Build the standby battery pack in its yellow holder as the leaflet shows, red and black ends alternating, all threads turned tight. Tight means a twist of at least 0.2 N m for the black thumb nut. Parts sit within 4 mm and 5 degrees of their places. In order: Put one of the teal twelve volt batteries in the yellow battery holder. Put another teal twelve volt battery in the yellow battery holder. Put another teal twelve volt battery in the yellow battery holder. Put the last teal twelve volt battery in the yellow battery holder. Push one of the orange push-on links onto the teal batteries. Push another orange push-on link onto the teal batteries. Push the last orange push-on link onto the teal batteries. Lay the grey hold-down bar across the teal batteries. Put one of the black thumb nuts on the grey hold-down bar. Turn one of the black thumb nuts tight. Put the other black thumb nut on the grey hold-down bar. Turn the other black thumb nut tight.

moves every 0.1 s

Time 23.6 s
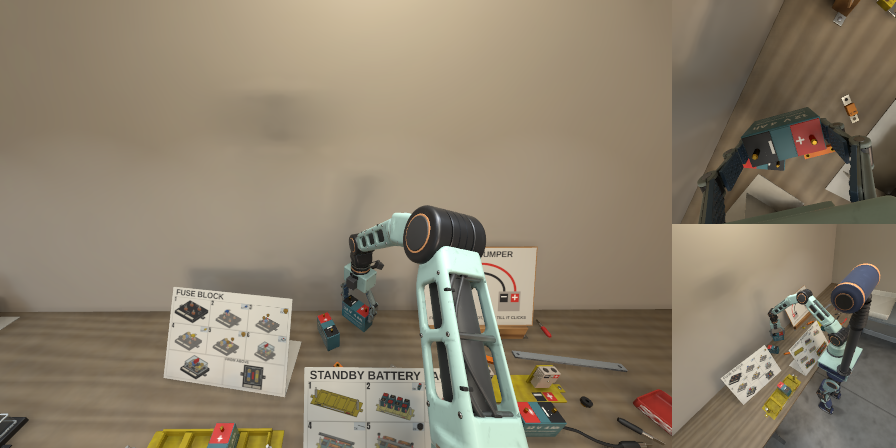C527 R518663398500600502570501429109e538545324

R481450485500504500500
R478454478499505500500
R476459473499506500500
R473465468498506500500
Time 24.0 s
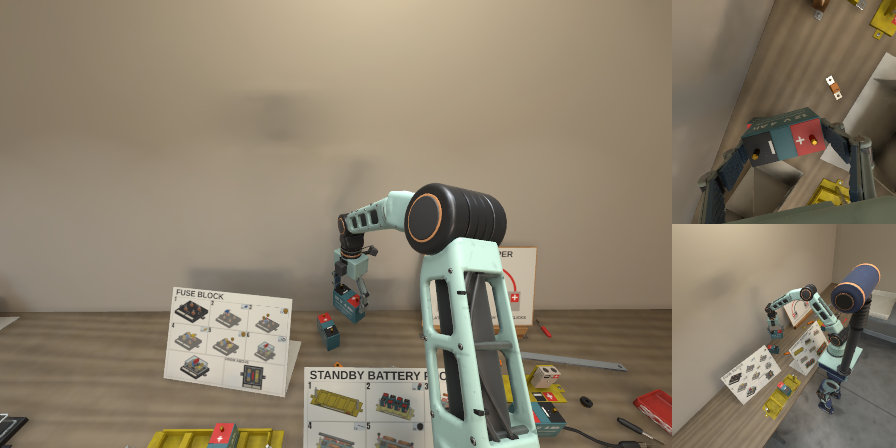C527 R509643391500600502565501424109e534533313

R471469464498506500500
R469475463498507500500
R467479463498508500500
R464486463498507500500
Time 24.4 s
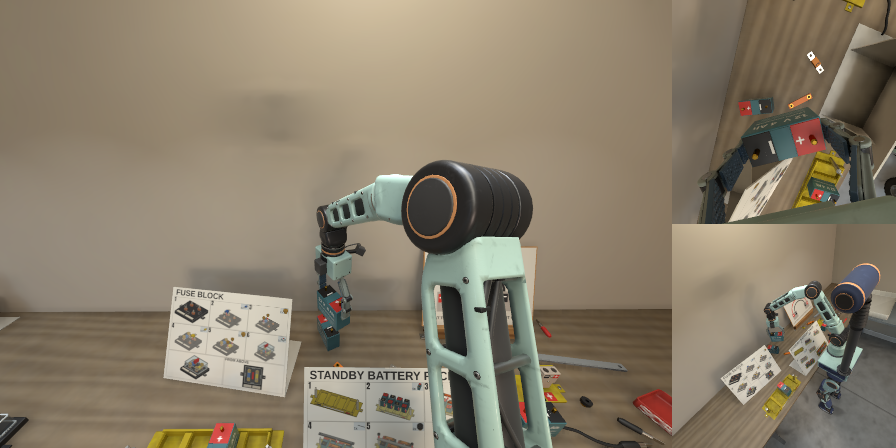C527 R494630373500600500555500417109e529524301

R461493464499507500500
R460501466500507500500
R460507467500506500500
R460511468500506500500
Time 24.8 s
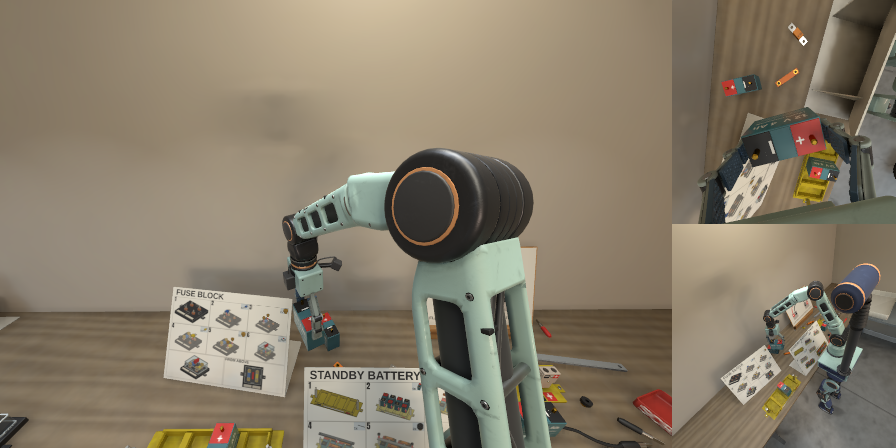C527 R478630360500600500547499412109e522521294

R460512470500506500500
R459512469500506501500
R459510469501507501500
R460507468501507500500
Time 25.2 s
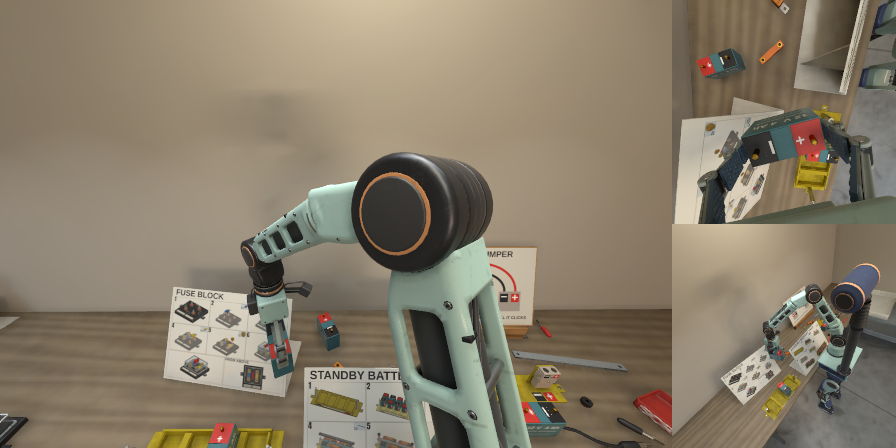C527 R458636344500600501537501407109e515521293

R459506466500507500500
R459503466500507501500
R460500466500507501500
R460498465499508501500
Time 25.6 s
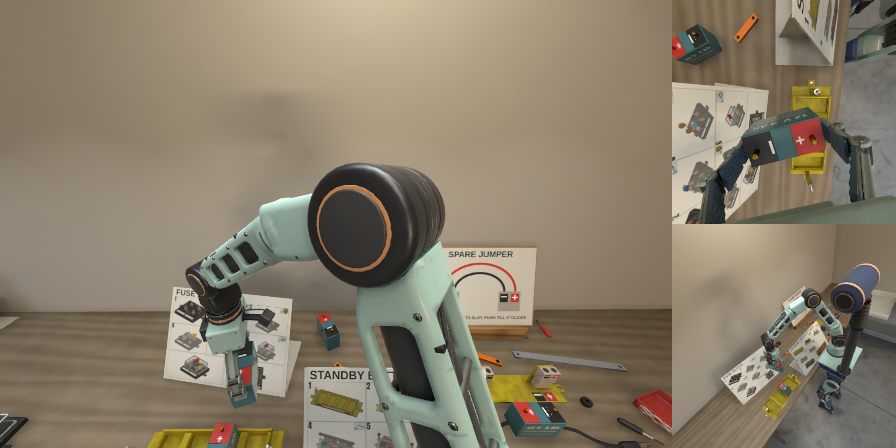C527 R442639331500600501527501404109e505523291

R460497465499508500500
R460498465499508500500
R460502467500508501500
R464515472500508501500
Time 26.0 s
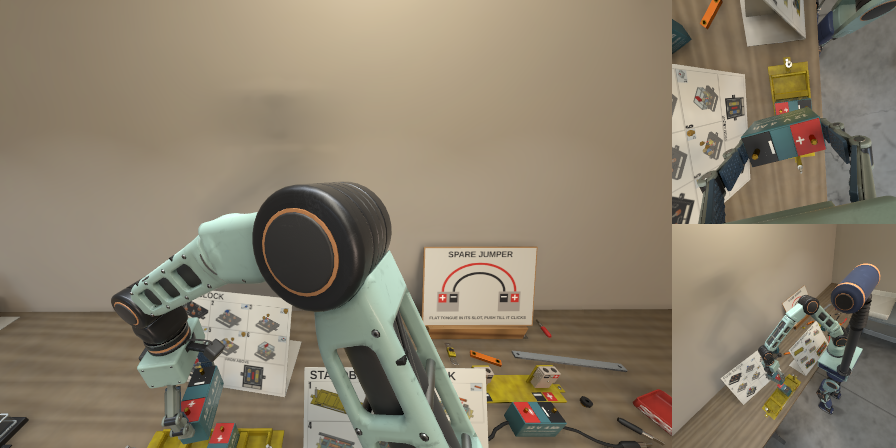C527 R422639314501600501513500401109e494526289

R467527478500508501500
R477534487499507501500
R484534494499505501500
R492525499500503501500
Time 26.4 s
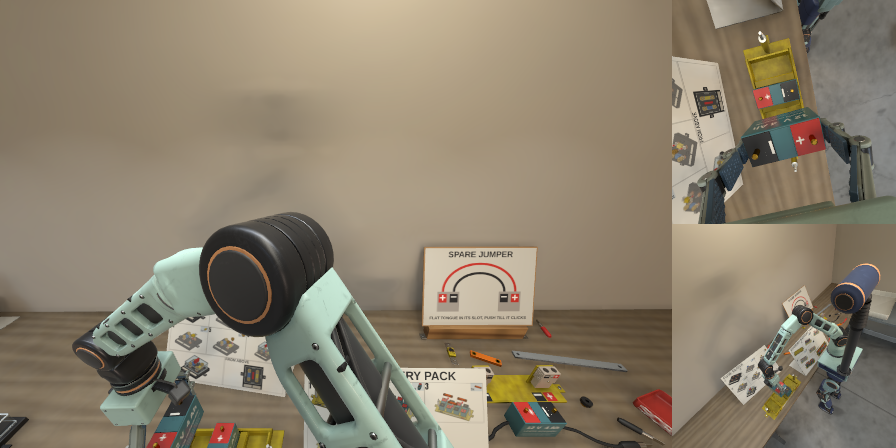C527 R410654307500600500503500400109e482535291

R496514500
R498506499
R499502500500501500500
R500500500
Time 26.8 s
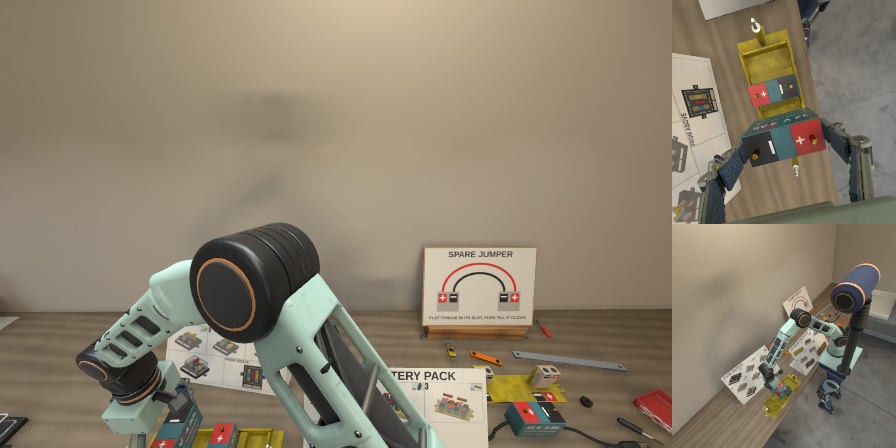C527 R409659307500600500501500400109e479538291

hold
hold
hold
hold
R499511501
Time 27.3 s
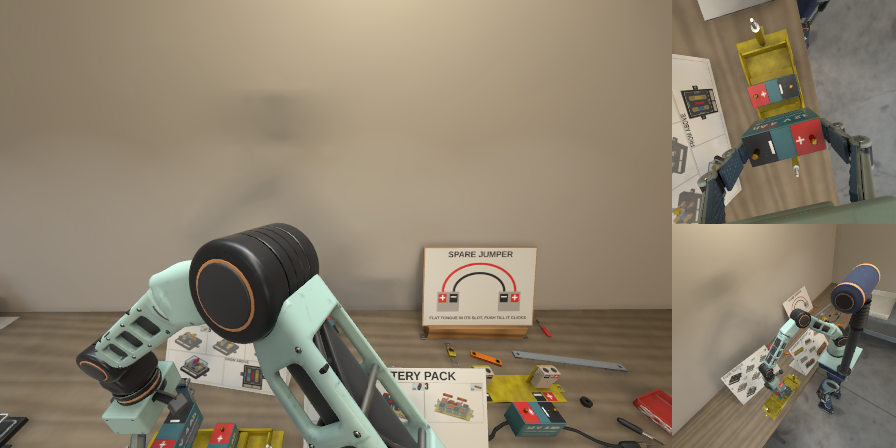C527 R409659307500600500501500400109e479538291

R498526502499500499500
R498539503
R499543503
R500537500
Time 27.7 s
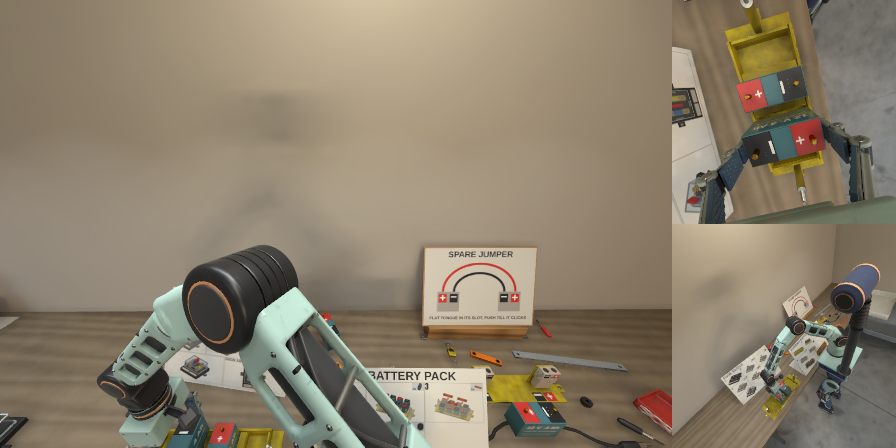C527 R408675308502600499501499400109e472547295

R500525499
R500515500
R500511500
R501507500
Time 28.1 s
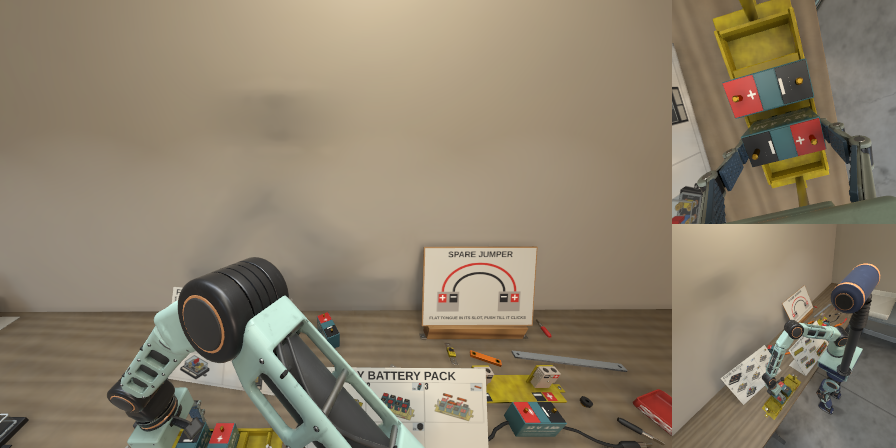C527 R408685308501600499501499400109e469552296

R500503500
hold
hold
R500498500500500500500
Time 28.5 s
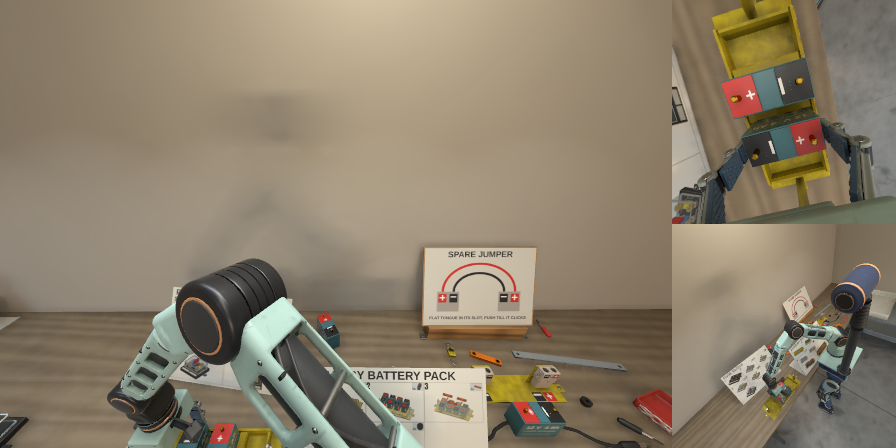C527 R408686308501600500501500400109e468553296

hold
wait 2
R500500500500500500520
hold
hold
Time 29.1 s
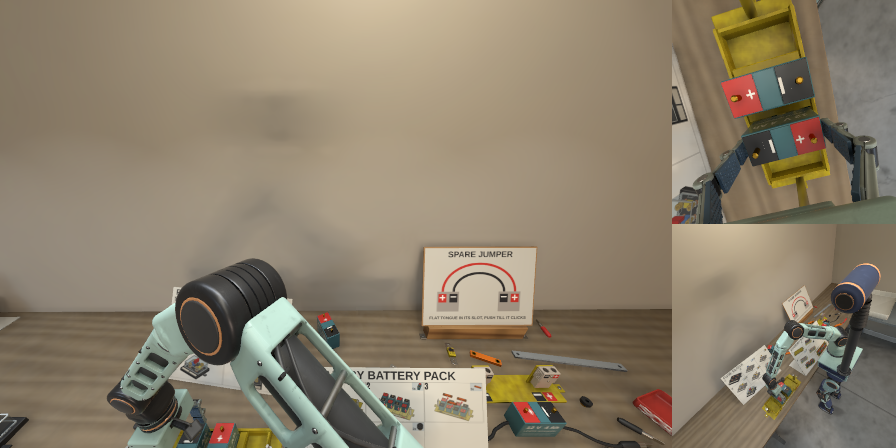C527 R408686308501600500501500400120e468553296

hold
hold
hold
R501496501499500500500
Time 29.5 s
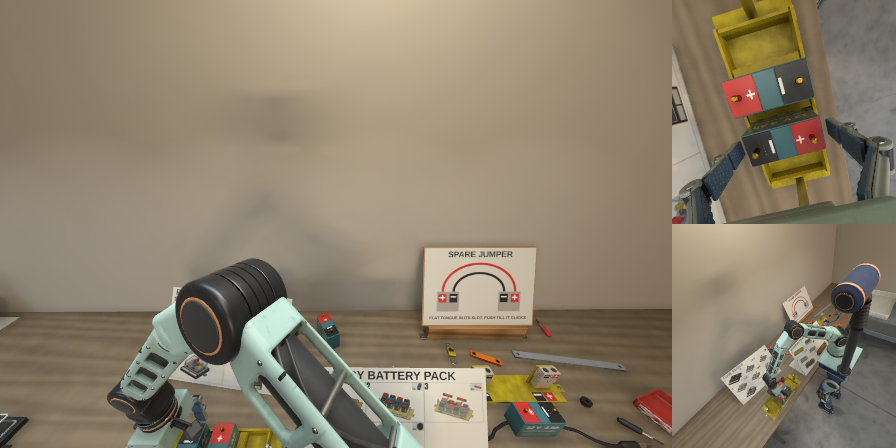C527 R408685308501600500501500400129e468553296

R502485505499502499500
R506473511499504500500
R513463517499505500500
R523464522499507499500
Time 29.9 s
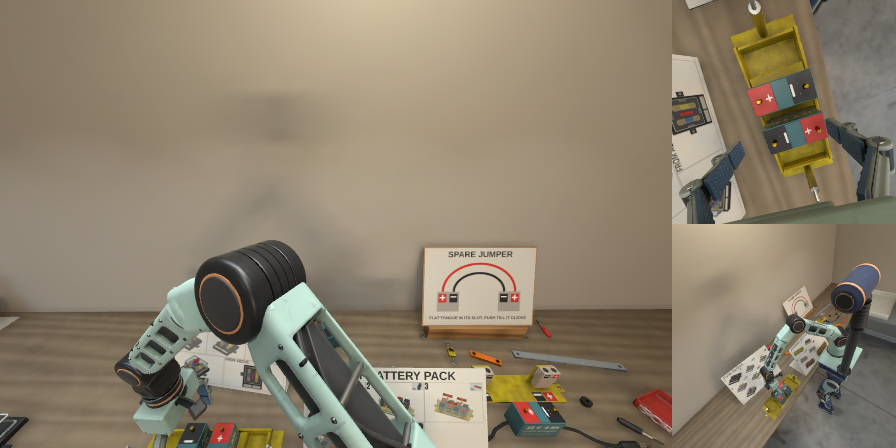C527 R412673314501600498494499400129e474546297

R534472525499509499500
R543484527499510500500
R547491528499511500500
R548494527499511499500
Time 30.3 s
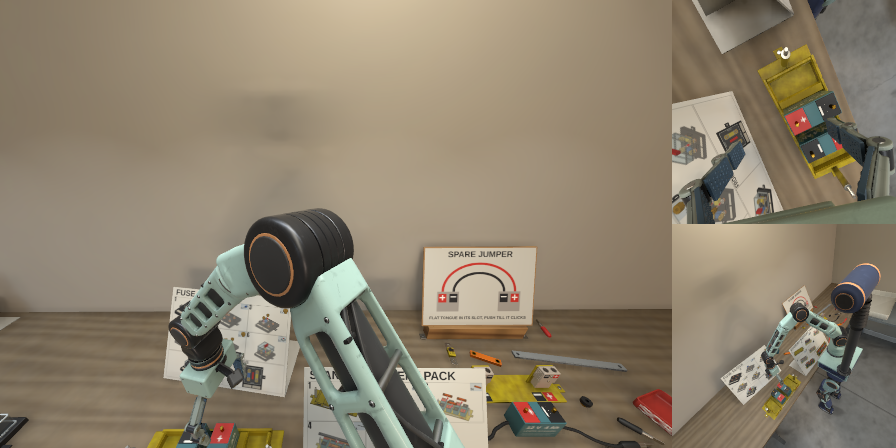C527 R431666326500600497478497402129e488537300

R547496527500510499500
R548496527500510499500
R547495526499510499500
R547495526499510499500
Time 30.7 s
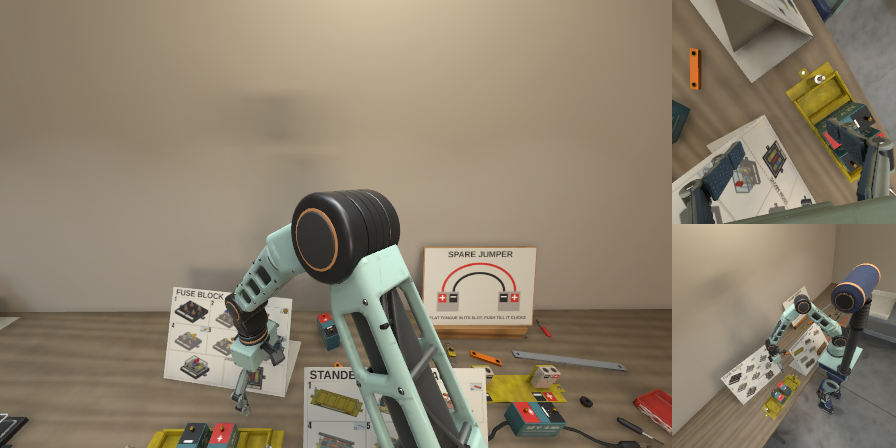C527 R452664338500600496464497407129e500532302

R547495527499510499500
R547495527499510499500
R547496526500510499500
R548497525500510499500
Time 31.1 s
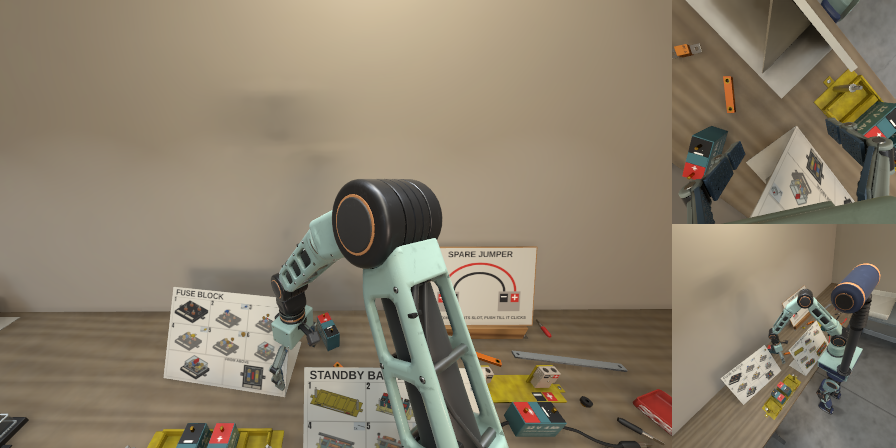C527 R470662348500600495451496413129e511529304

R550497523500510499500
R551498521500511499500
R551499518500511499500
R551501516500510499500
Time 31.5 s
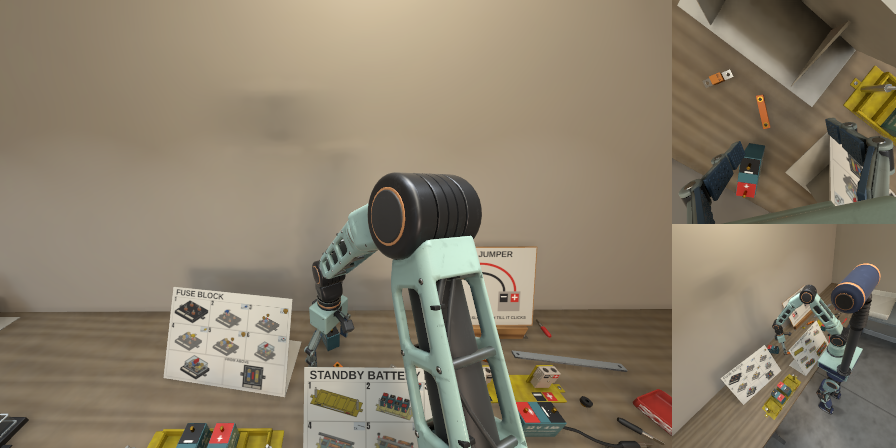C527 R496661358500600495436496423129e520528305

R552502514500510499500
R553503511501510499500
R553504508501509499500
R554505506501509499500
